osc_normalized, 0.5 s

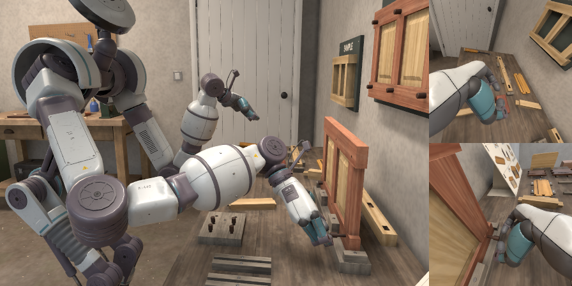R 847 -293 61, 59 14 -80, 3 -99 -16, 12, tips 24 35 133, 26 81 135, 9 55 92. L 646 302 259, 73 -13 -67, -2 -98 18, 12, tips 24 -35 133, 26 -81 136, 9 -54 93. Base. Camera 709 -1045 466, -18 96 -22, 98 18 -2

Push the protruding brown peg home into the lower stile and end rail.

[-0.031, 0.001, 0.000, 0.000, 0.000, 0.000, 0.81, 0.000, 0.000, 0.000, 0.000, 0.000, 0.000, 0.000, 0.000, 0.000, 0.000, 0.000, 0.000, 0.000, 0.000, 0.000, 0.81, 0.000, 0.000, 0.000, 0.000, 0.000, 0.000, 0.000, 0.000, 0.000, 0.000, 0.000, 0.000]
